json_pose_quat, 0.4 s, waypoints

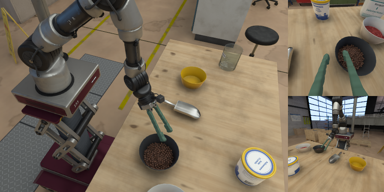R 569 -39 69, 60 -31 -74, -21 -95 23, 48. Camera 623 -498 811, -21 63 -75, 95 31 0
{"arm": {"position": [0.569, -0.039, 0.069], "rotation": [0.145, 0.931, -0.060, 0.331], "gripper": 0.048}}

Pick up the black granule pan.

{"arm": {"position": [0.577, -0.047, 0.046], "rotation": [0.144, 0.930, -0.060, 0.332]}}
